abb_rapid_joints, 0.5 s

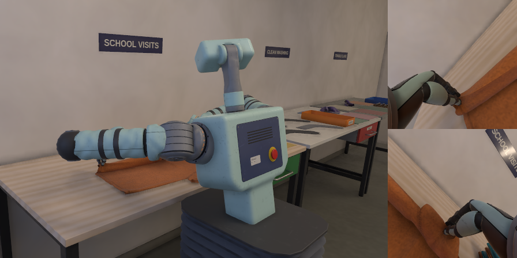R joints 90 66 -84 126 54 -96 131, 558 -167 884, 34 -4 -94, 93 -11 34, 0, tips 11 31 106, 17 42 105, 4 44 106. L joints 78 62 -72 110 47 -76 104, 621 172 855, 30 0 -95, -95 1 -30, 0, tips 12 -32 106, 18 -42 106, 4 -42 107. Torso joints 164. Base. Camera -557 851 1336, 67 -70 -24, -71 -70 5
T_ROB_R: MoveAbsJ [90.0,65.5,-84.5,126.5,54.1,-96.0,130.6], vmax, fine, tool0;
T_ROB_R: g_MoveTo 0.0;
T_ROB_R: Set_thumb [10.8,31.3,105.7];
T_ROB_R: Set_index [17.0,42.3,105.5];
T_ROB_R: Set_middle [4.3,44.1,106.1];
T_ROB_L: MoveAbsJ [78.2,61.7,-71.9,110.2,46.9,-76.5,104.3], vmax, fine, tool0;
T_ROB_L: g_MoveTo 0.0;
T_ROB_L: Set_thumb [11.6,-31.6,106.3];
T_ROB_L: Set_index [17.5,-42.5,105.6];
T_ROB_L: Set_middle [3.8,-42.5,106.6];
Set_torso [164.3];
Set_base [0.0,0.0,0.0];

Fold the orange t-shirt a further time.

T_ROB_R: MoveAbsJ [94.2,66.7,-81.5,115.3,60.9,-79.9,109.9], vmax, fine, tool0;
T_ROB_R: Set_thumb [14.6,54.1,96.8];
T_ROB_R: Set_index [16.3,28.9,100.1];
T_ROB_R: Set_middle [3.8,36.9,102.6];
T_ROB_L: MoveAbsJ [83.5,60.1,-71.3,102.8,58.8,-74.7,95.6], vmax, fine, tool0;
T_ROB_L: Set_thumb [14.2,-56.4,97.2];
T_ROB_L: Set_index [16.3,-27.8,98.7];
T_ROB_L: Set_middle [3.6,-34.9,102.6];
Set_base [0.0,-0.1,0.0];
